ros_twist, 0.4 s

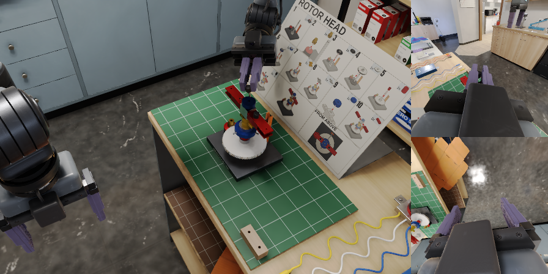R 313 -168 1127, 0 0 -100, 0 -100 0, 94. L 150 259 1098, 75 -65 -15, -67 -72 -18, 11. Base. Camera 644 -109 1619, -58 31 -75, 48 88 0

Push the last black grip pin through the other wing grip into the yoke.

right_twist: {linear: {x: 0.000, y: 0.000, z: 0.000}, angular: {x: 0.00, y: 0.00, z: 0.00}}
right_gripper: {position: 0.094}
left_twist: {linear: {x: -0.088, y: 0.027, z: -0.073}, angular: {x: -0.49, y: 0.03, z: 0.03}}
left_gripper: {position: 0.000}
cmd_vel: {linear: {x: 0.000, y: 0.000}, angular: {z: 0.000}}
